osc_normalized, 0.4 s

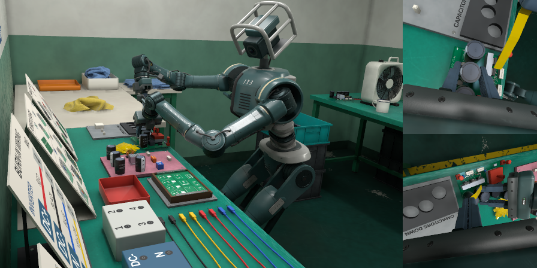R 507 -159 134, -8 39 -92, -18 90 40, 0. L 532 -80 47, 13 -61 -78, -98 -20 0, 34. Base. Camera 768 1534 528, -28 -92 -28, -96 28 5

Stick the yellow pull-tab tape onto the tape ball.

[0.000, -0.002, -0.004, 0.005, 0.000, 0.000, 0.99, 0.000, 0.000, 0.000, 0.000, 0.000, 0.000, 0.99, 0.000, 0.000, 0.000]
